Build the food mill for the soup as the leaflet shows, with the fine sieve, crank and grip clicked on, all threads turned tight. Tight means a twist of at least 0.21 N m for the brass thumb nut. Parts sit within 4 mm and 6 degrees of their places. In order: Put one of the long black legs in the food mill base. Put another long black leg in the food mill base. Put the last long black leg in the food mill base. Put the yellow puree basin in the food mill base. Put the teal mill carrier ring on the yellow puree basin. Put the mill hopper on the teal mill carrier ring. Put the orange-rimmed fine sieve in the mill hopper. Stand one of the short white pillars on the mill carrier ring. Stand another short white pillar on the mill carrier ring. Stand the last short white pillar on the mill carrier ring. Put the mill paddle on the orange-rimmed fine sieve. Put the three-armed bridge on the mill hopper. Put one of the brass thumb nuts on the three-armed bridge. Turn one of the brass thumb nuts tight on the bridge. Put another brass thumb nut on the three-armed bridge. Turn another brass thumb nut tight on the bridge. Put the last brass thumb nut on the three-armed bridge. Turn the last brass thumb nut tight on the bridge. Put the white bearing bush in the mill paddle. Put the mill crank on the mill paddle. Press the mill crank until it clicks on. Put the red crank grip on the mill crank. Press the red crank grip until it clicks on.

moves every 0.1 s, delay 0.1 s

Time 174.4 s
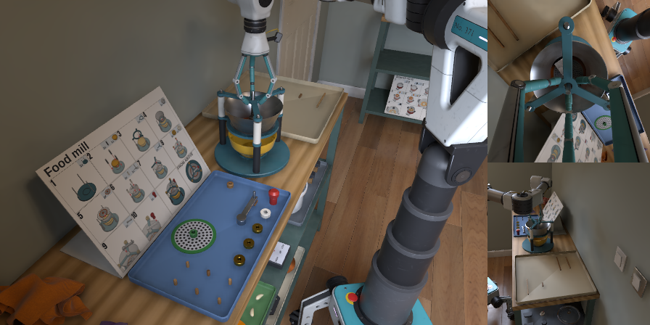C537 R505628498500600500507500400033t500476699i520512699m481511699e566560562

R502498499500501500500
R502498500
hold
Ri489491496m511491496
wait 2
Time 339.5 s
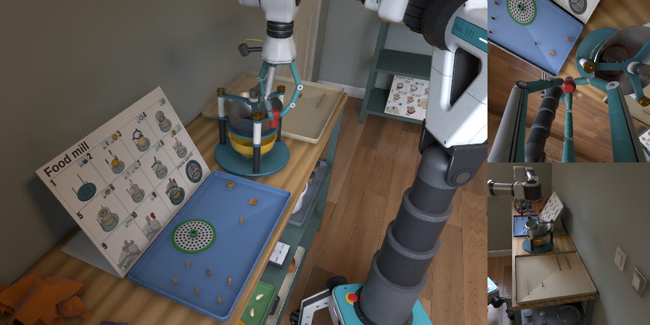C537 R517617463500600499541501591025t500482699i516510699m483510699e542551545

R499469569
R499472570
R499474571
R499475571
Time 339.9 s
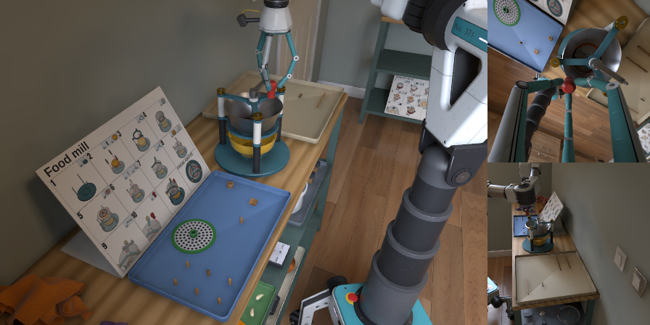C537 R516607485500600499541501591025t500482699i516510699m483510699e559550558

R499476570
R499477567
R500480559
R500484549
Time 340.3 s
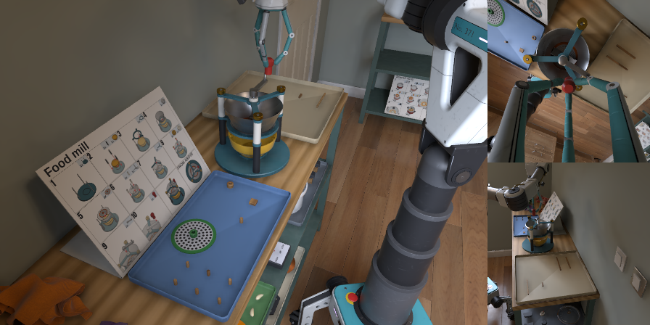C537 R516600507500600499541501591025t500482699i516510699m483510699e575551566

R500493534
R500501520
R501504509
hold
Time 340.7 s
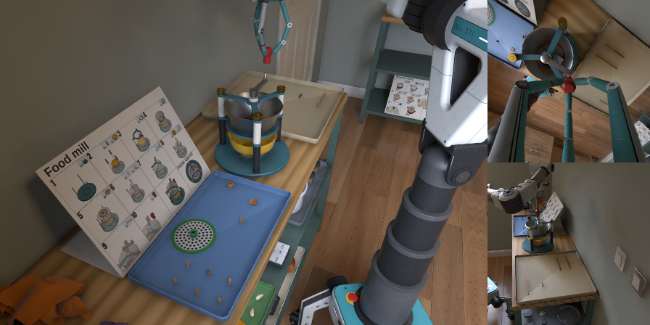C537 R515598518500600500541500591025t500482699i516510699m483510699e583552568

hold
hold
Ri491494497m510495497
hold
hold
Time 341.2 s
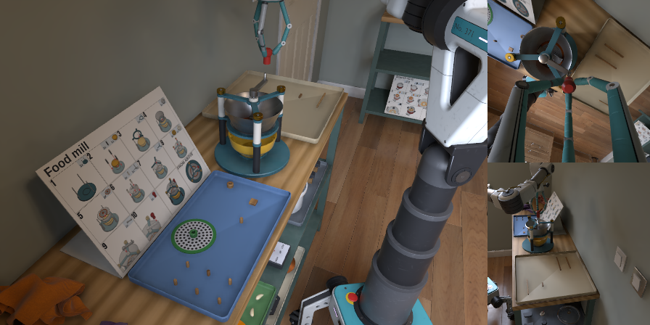C537 R515599518500600500541500591025t500482699i516510699m483510699e583552569

hold
hold
R499506499
R498514499
R498519499
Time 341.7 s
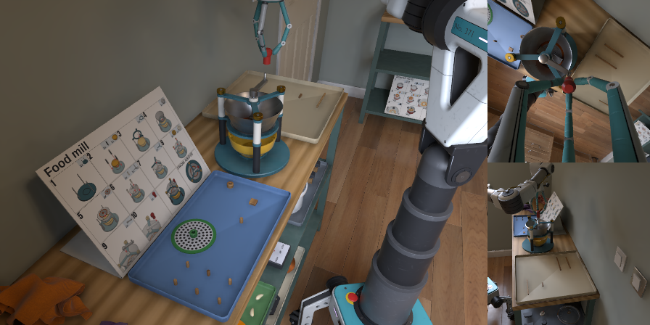C537 R515599518500600500541500591025t500482699i516510699m483510699e583552569

R500519499
R501515499
R502512499
R501510499
